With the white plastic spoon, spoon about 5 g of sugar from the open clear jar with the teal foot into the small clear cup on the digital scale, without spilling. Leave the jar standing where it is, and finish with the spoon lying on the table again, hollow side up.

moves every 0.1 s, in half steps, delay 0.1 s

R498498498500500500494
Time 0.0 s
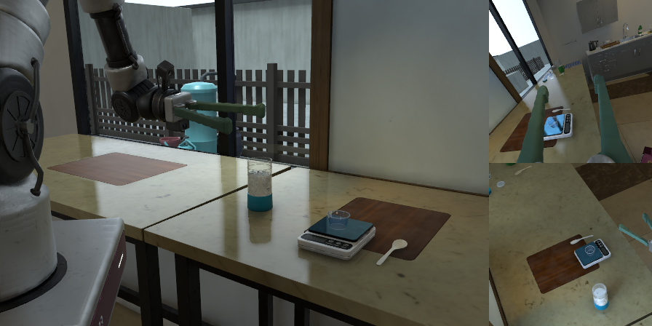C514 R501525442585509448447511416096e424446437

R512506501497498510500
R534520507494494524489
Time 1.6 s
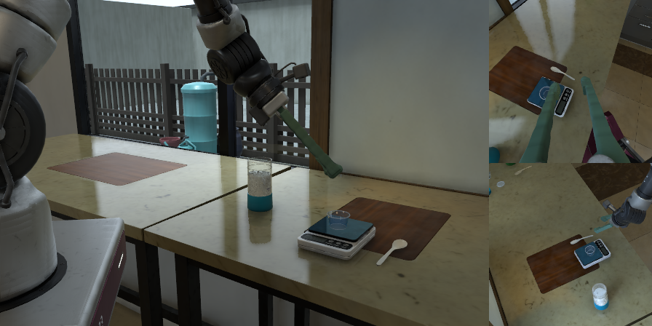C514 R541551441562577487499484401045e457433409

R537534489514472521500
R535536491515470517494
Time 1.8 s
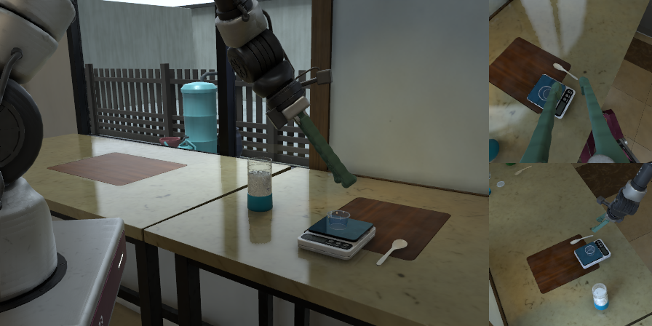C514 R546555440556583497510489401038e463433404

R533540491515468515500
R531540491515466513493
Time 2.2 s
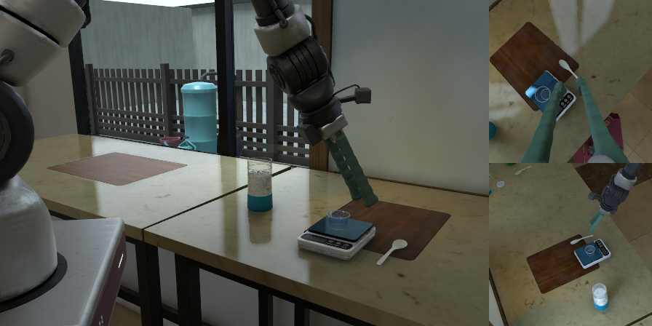C514 R555563438546587518535501406025e474436396

R518538496516464499500
R520534496515466493500
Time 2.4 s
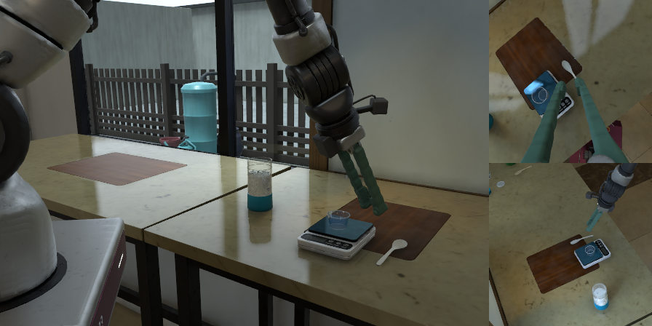C514 R559566437543586529547506412019e478439395

R516532499511464487500
R516526499509466483500
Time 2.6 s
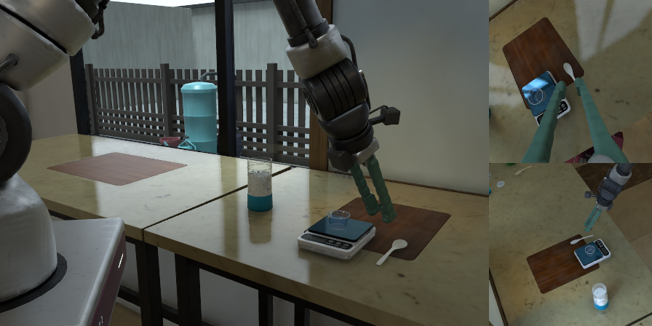C514 R562570437542581540562507422019e481442399

R516522499508466481500
R514520501506468478500
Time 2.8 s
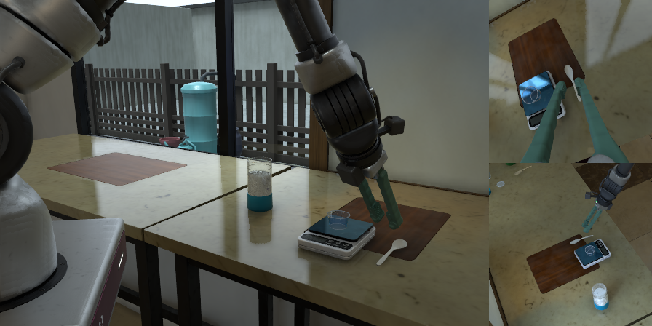C514 R564572437542578546569505428019e485446400

R506514503504478482500
R498506502501490492500
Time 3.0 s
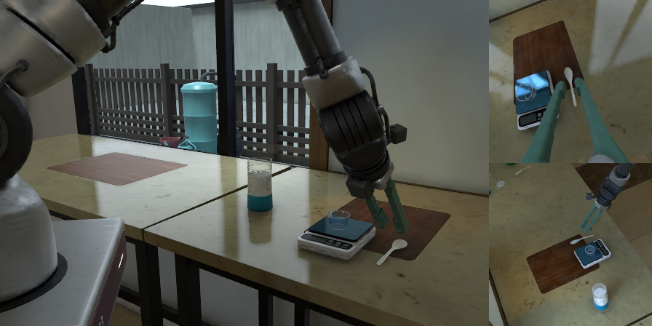C514 R565574437543574551576501435019e487449401

hold
hold
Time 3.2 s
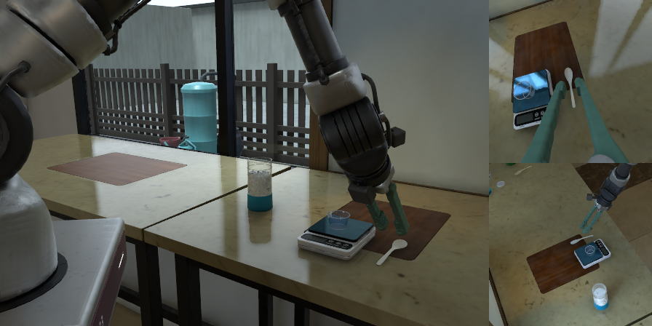C514 R565574437543574551576500435019e488450401

hold
hold
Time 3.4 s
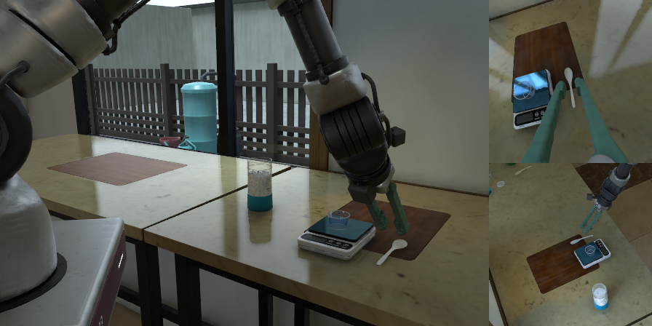C514 R565574437543574551576500435019e488449401

hold
R492498499
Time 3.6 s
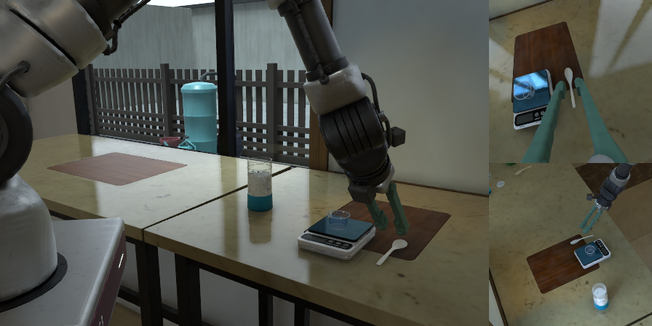C514 R565574437543574551576500435019e487449401

R492498501
hold
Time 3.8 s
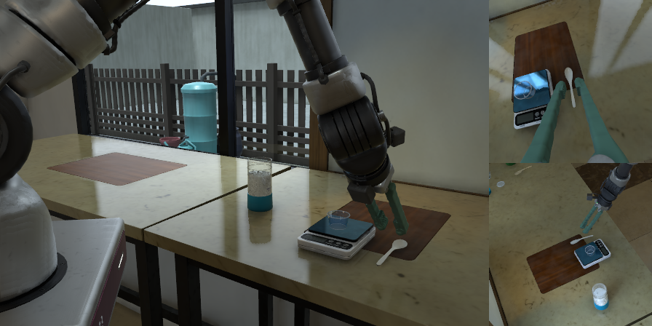C514 R565574438543574551576500435019e487449401

R494500499
R494500499
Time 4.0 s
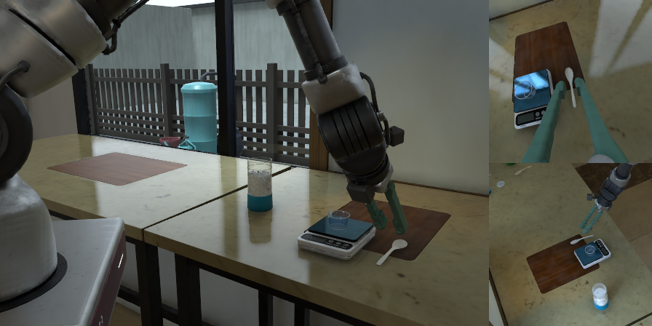C514 R565574438543574551576500435019e487449401

R494504499
R492532501
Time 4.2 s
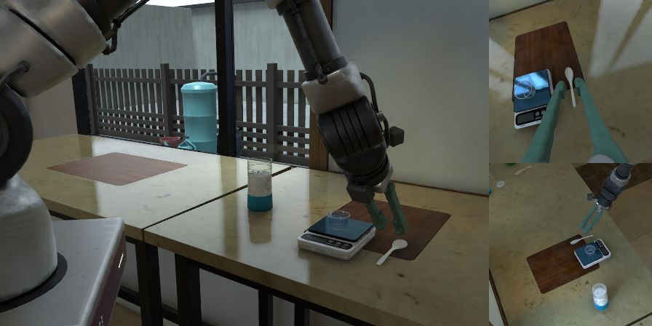C514 R565574437543574551576500435019e487449402

R490564501500498498500
R492566501
